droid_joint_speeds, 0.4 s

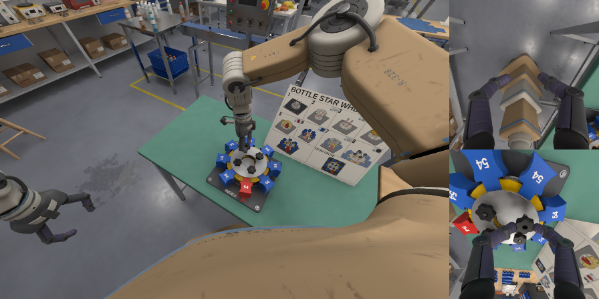R joints 103 8 -127 79 -70 22 -162, 406 -215 133, -13 -17 -98, 77 -64 1, 27, tips 0 -21 146, 0 22 146. L joints 107 58 -117 130 -75 -1 -55, 289 347 152, 0 0 -100, 83 -56 0, 47, tips 0 32 146, 0 -32 146. Torso joints 580. Base. Head -17 54. Camera 87 -20 619, 55 -17 -81, -30 -95 0

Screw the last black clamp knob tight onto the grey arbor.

[-0.07, -0.01, -0.03, -0.04, 0.04, -0.04, 0.00, 0.91, 0.000, 0.000, 0.000, 0.000, 0.000, 0.000, 0.00, 0.00, 0.00, 0.00, 0.00, 0.00, 0.00, 0.62, 0.000, 0.000, 0.000, 0.000, 0.000, 0.000, 0.000, 0.000, 0.000, 0.000, 0.00, 0.00]
